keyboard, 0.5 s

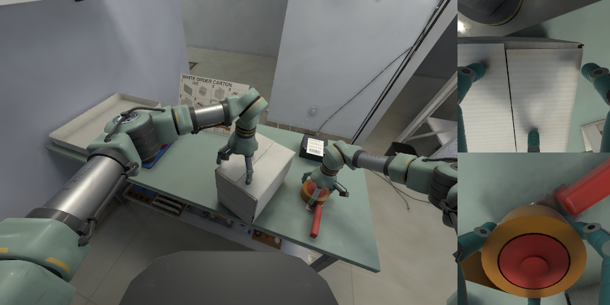R 366 678 418, 0 100 0, -100 0 5, 99, tips 0 -57 147, 50 29 147, -50 29 147. L 37 491 413, -6 100 1, -98 -7 16, 129, tips 0 73 147, 63 -36 146, -62 -36 147. Base. Head 0 46. Camera 711, 0 72 69, 100 0 0

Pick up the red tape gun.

R> a2 r36 w4 j1 x15 L> z2 index 1 0 0 middle -2 -1 0
